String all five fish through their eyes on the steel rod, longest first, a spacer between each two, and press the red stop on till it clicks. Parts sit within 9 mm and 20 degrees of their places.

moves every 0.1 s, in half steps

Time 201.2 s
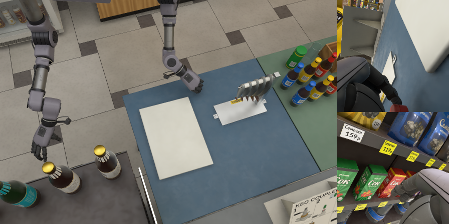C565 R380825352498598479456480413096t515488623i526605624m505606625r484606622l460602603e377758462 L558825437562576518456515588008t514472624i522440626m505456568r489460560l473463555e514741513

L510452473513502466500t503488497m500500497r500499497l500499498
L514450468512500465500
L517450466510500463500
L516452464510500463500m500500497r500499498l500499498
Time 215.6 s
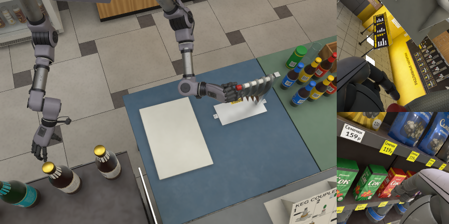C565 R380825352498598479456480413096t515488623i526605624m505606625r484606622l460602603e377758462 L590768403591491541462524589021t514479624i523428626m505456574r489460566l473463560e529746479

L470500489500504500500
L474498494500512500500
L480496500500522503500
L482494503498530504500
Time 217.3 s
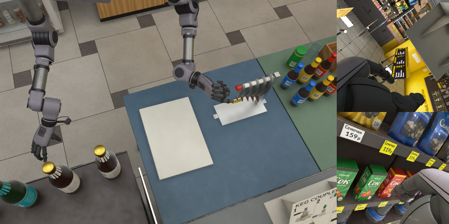C565 R380825352498598479456480413096t515488623i526605624m505606625r484606622l460602603e377758462 L581767401600496505496525597027t563448613i527383618m505430620r489453601l473462577e535738495

Lt502439456i504463477m500401495r492402519l484421524
Lt485458470i502485486m500439476r493423488l484423497
Lt490484488i500498498m500489492l492461487
Lt496500501i498512511m500507505r499490491l498491493
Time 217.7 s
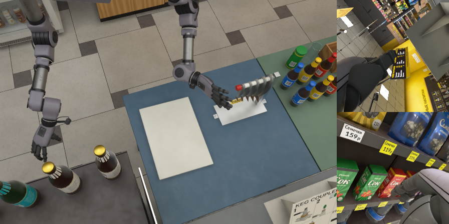C565 R380824352498598479456480413096t515488623i526605624m505606625r484606622l460602603e377758462 L581767401600496505496525597026t559399576i530362603m505353608r481361603l457383591e535738495

Lt498515510i496538524m500547521r502516510l502507505
Lt489528512i493568524m500587499r507569514l508537513
Lt476540508i493576510m500589468r508596481l515571494
Lt468543497m500558452r506577455l514567468
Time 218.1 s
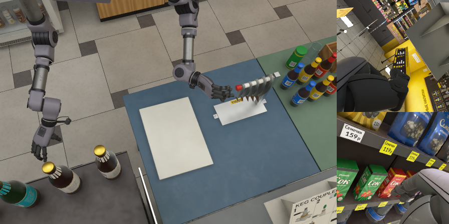C565 R380824352498598479456480413096t515488623i526605624m505606625r484606622l460602603e377758462 L581767401600496505496525597000t543431588i522437628m505448599r488445604l469440599e535738495

Lt475531496r502533452l507540457
Lt486516495m500504488
Lt493503494i500503499m500501494r500500492
L501500502t497503497r500500497l500500497
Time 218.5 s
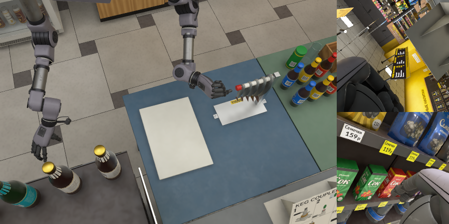C565 R380824352498598479456480413096t515488623i526605624m505606625r484606622l460602603e377758462 L581767401600496505496525597000t522453581i520452624m505456576r489460568l473462561e535738495

L512500506i500502500
L524500512l500500499
L527500513
L521500509500500503500
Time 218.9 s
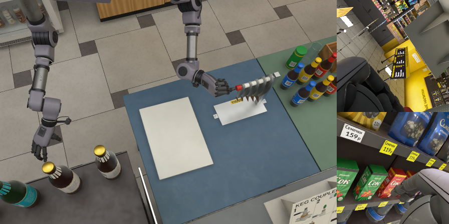C565 R380825352498598479456480412096t515488623i526605624m505606625r484606622l460602603e377758462 L585767403600496505497525597000t521456581i520453624m505457575r489460566l473462560e538735495

L517500507
L517500507
L521498509
L528498512
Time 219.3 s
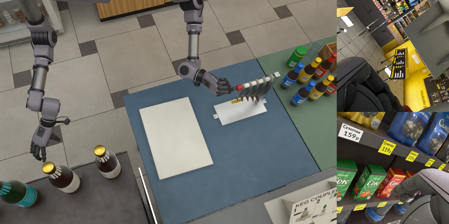C565 R379824352498598479456480413096t515488623i526605624m505606625r484606622l460602603e377758462 L587767404600497503497525597000t521456581i520453624m505457574r489460566l473462560e541732496

L535498514
L541498515
L543498516i500499500
hold
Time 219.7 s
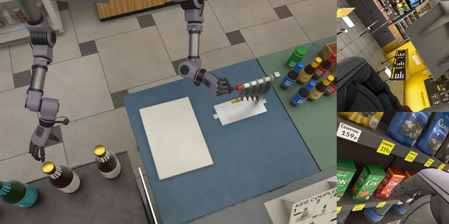C565 R378824351498598479456480413096t515488623i526605624m505606625r484606622l460602603e377758462 L587767404600498502498526597000t521456581i520453624m505457574r489460566l473462560e542731496

hold
L543498516i500501500
L541498515
L527498510i500502499
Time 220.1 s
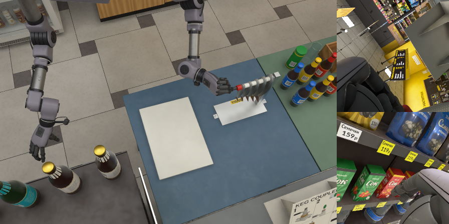C565 R378824351498598479456480413096t515488623i526605624m505606625r484606622l460602603e377758462 L587767404600498503498526597000t521456581i520452625m505457574r489460566l473462560e542731496

L512500503i500501500
L500500497502496496500
L489502495502494496500i500502499
L487502492504486495500
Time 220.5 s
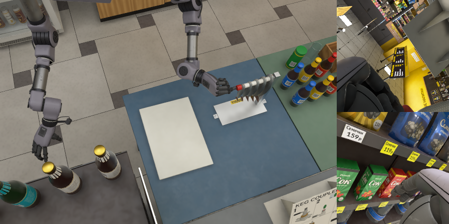C565 R381825352498598479456480412096t515488623i526605624m505606625r484606622l460602603e377758462 L586767404600496507494524597000t521456581i520454624m505457574r489460566l473462560e539735496

L489504488504478492500
L493504487506474491500i500501500
L496504491506474491500
L497502492504480492500i500500501
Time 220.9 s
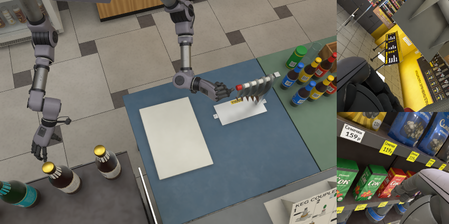C565 R380824352498598479456480413096t515488623i526605624m505606625r484606622l460602603e377758462 L584768402596488525478521595000t521456581i520454624m505457574r489460566l473462560e530744488

L498502494504486495500i500499500
hold
L500500500500498500500
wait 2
Li500498501
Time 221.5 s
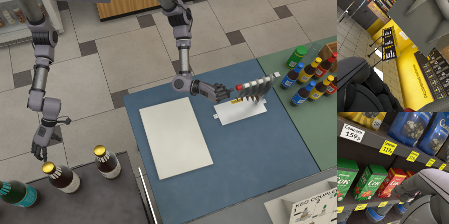C565 R380824352498598479456480413096t515488623i526605624m505606625r484606622l460602603e377758462 L584768402595487529474521594000t521457581i520455624m505457574r489460566l473462560e528746484

Lt500499507i501490503
Lt498507528i503471506
Lt495531543i504455504
Lt494550535i504455500
